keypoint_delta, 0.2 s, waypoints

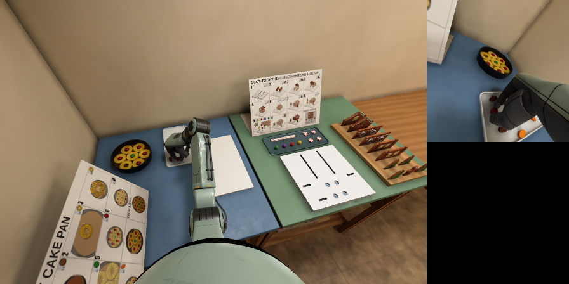R -173 736 564, 0 100 0, -91 0 42, 4, tips 19 40 150, 21 73 151, 8 52 89, -13 48 80. Base. Camera 766, 0 74 67, 100 0 0

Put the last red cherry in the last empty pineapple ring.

R500501500496499502505499498t501509496i501492496m500500497r500500497 B500500500
